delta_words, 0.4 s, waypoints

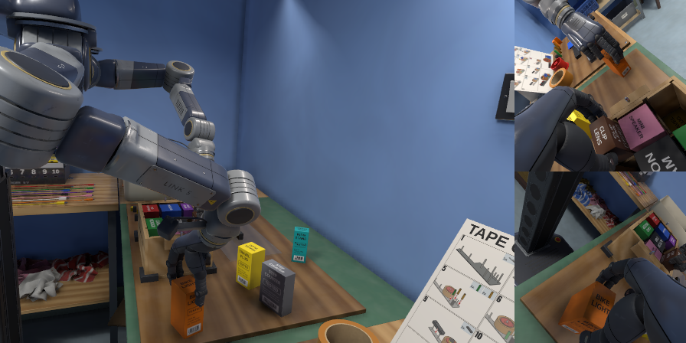R -104 365 588, 0 100 0, -65 0 76, 68, tips 15 5 124, 24 88 125, 7 89 126, -10 40 66, -21 39 60. L -121 312 826, 1 100 -3, -37 3 93, 45, tips 15 -14 124, 23 -74 126, 6 -74 125, -10 -43 56, -22 -42 51. Base. Camera 462, 2 22 98, 100 -8 0

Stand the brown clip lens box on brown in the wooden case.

R up 1 near 1 tipaway 0 open 1t500499500i500500500m500500500r500500500l500500500 L right 2 down 18 tipaway 0 close 15t499488499i500506498m501506498r500500500l500500500 B500500500
